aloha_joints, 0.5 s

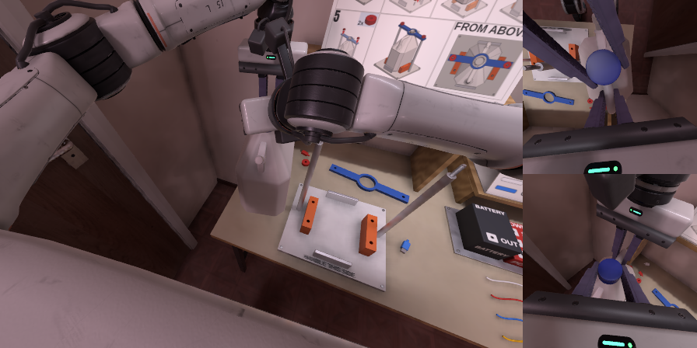R joints 87 11 -80 111 -136 82 69, 497 114 343, 65 38 -65, 51 -86 1, 49. L joints 95 19 -80 68 -91 103 -125, 558 118 306, 0 0 -100, -10 99 0, 19. Torso joints 371. Base. Head 16 52. Camera 147 22 613, 59 17 -79, 28 -96 0
[1.650, 0.337, -1.391, 1.189, -1.582, 1.790, -2.182, 0.15, 1.515, 0.188, -1.395, 1.946, -2.370, 1.429, 1.201, 0.39, 0.371, 0.000, 0.000, 0.000, 0.281, 0.901]

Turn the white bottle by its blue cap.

[1.667, 0.357, -1.379, 1.213, -1.567, 1.819, -1.956, 0.00, 1.514, 0.331, -1.345, 1.991, -2.232, 1.234, 0.950, 0.31, 0.369, 0.000, 0.000, 0.000, 0.281, 0.901]
